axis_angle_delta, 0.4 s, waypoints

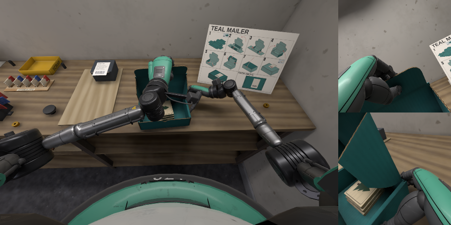R 502 -84 907, -35 68 -64, 89 45 0, 96, tips 15 -11 123, 21 105 125, 4 106 125, -13 107 122, -28 104 102. L 496 -14 1109, 72 -19 -66, -68 -1 -74, 0, tips 16 -40 123, 23 -53 125, 4 -51 125, -12 -50 121, -27 -52 110. Base. Head -1 55. Camera 77 -1 1437, 57 -1 -82, -2 -100 0

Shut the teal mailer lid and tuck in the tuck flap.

right position: 0.1 0.1 0.0; rotation: -0.07 0.83 -0.55 0.1; thumb: 0.2 0.4 0.1; index: 0.0 0.1 0.0; middle: 0.0 0.0 0.0; ring: 0.0 0.0 0.0; little: 0.0 0.1 0.0
left position: -0.8 0.1 -2.4; rotation: 0.00 -1.00 0.03 17.0; gripper: 0.0; thumb: 0.0 -2.3 -1.0; index: -0.3 1.4 -0.7; middle: 0.1 0.9 -0.5; ring: 0.0 0.3 -0.2; little: 0.0 0.2 0.0
base: 0.0 0.0 0.0
